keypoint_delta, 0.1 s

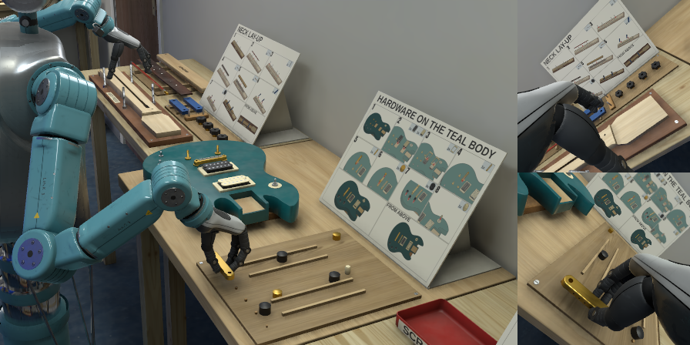R -55 711 1137, 1 100 0, 90 0 44, 14, tips 15 31 124, 24 60 126, 6 60 125. L -365 564 1928, 0 100 0, -85 0 -53, 96, tips 15 12 123, 21 -106 124, 4 -106 125. Base. Camera 1612, 1 41 91, 100 -1 0

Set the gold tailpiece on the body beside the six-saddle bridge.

R497455518515500504487500497t501512497i499492498m500493497
